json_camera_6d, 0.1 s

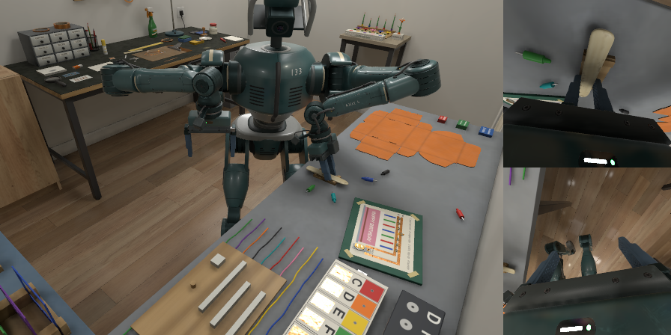R -115 -45 942, -3 82 57, -100 0 -5, 110. L 252 22 1055, 30 90 33, 61 -44 66, 23. Base. Camera 635, 3 -82 -57
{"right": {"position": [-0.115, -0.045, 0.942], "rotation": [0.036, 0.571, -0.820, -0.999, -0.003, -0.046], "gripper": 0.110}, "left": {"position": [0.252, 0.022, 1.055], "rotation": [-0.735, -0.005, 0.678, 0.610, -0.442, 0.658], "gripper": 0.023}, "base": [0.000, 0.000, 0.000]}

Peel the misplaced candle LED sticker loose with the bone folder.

{"right": {"position": [-0.115, -0.045, 0.942], "rotation": [0.036, 0.571, -0.820, -0.999, -0.003, -0.046], "gripper": 0.110}, "left": {"position": [0.253, 0.009, 1.046], "rotation": [-0.738, -0.013, 0.675, 0.610, -0.442, 0.658], "gripper": 0.000}, "base": [0.000, 0.000, 0.000]}
